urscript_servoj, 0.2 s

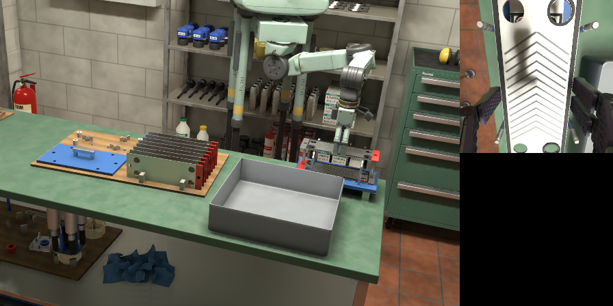R joints -52 108 91 81 72 91 -95, 798 101 146, 0 0 -100, 92 -40 1, 89. Torso joints 604. Base. Camera 2414 -536 870, -90 14 -42, 13 99 7
servoj([-0.9018, 1.8818, 1.5941, 1.4091, 1.2595, 1.5930, -1.6637])
rq_move(65)
set_torso([0.604])
set_base([0.000, 0.000, 0.0000])

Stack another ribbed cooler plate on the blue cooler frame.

servoj([-0.9009, 1.8726, 1.6016, 1.4116, 1.2674, 1.5837, -1.6638])
rq_move(85)
